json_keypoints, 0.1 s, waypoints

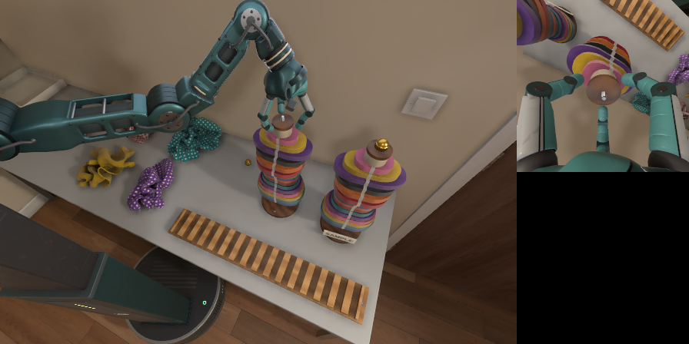R 220 -589 1239, -1 1 -100, 41 91 0, 66, tips 0 -41 152, 35 20 152, -37 21 152. Base. Camera -260 -562 1692, 57 6 -82, 2 -100 -6
{"arm": {"points": [221.4, -589.4, 1358.8, 202.0, -628.3, 1238.8, 237.3, -549.4, 1238.7], "thumb": [0.0, -41.2, 152.2], "index": [35.5, 20.5, 152.4], "middle": [-36.7, 21.2, 152.0]}, "base": [0.0, 0.0, 0.000]}

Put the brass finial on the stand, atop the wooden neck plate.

{"arm": {"points": [221.8, -589.5, 1358.8, 201.7, -629.6, 1238.6, 238.0, -546.9, 1238.9], "thumb": [0.0, -43.4, 152.2], "index": [36.4, 21.4, 152.3], "middle": [-38.0, 21.8, 152.0]}, "base": [0.9, 0.0, 0.000]}
